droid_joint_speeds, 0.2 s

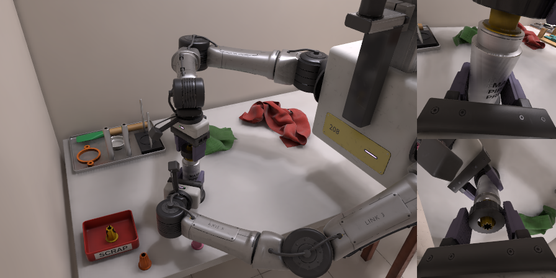R joints 92 51 -85 118 94 -95 -131, 454 -215 177, 0 0 -100, 32 -95 0, 53. L joints 56 -8 -66 51 -47 80 -90, 453 -218 79, -67 -74 -7, -74 67 0, 49. Torso joints 383. Base. Camera 756 454 742, -38 -72 -58, -88 47 1

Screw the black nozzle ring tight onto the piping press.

[-0.06, 0.00, -0.02, 0.01, -0.07, 0.05, 0.00, 0.55, 0.00, 0.00, 0.00, 0.00, 0.00, 0.00, 0.00, 0.59, 0.000, 0.000, 0.000, 0.00]
